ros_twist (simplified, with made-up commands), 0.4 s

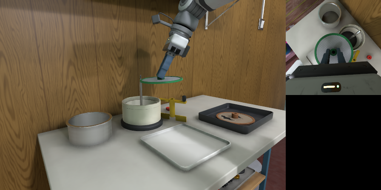R 484 -30 204, 31 31 -90, 71 -71 -1, 22. Camera 136 413 262, 68 -70 -22, -72 -69 -3

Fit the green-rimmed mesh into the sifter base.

twist: {linear: {x: 0.198, y: -0.037, z: 0.081}, angular: {x: 0.01, y: -0.02, z: -0.65}}
gripper: {position: 0.016}
